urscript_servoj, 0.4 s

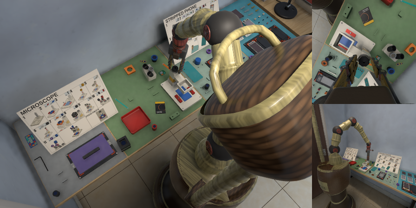R joints 32 16 30 96 0 38 -147, 493 -286 973, 0 0 -100, 91 42 0, 45. Torso joints 277. Base. Camera 42 404 2092, 29 -35 -89, -73 -68 3
servoj([0.5558, 0.2762, 0.5207, 1.6718, 0.0030, 0.6718, -2.5593])
rq_move(167)
set_torso([0.277])
set_base([0.000, 0.000, 0.0000])

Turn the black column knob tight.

servoj([0.5562, 0.2766, 0.5202, 1.6709, 0.0036, 0.6747, -2.5601])
rq_move(245)
set_base([0.000, 0.000, 0.0001])
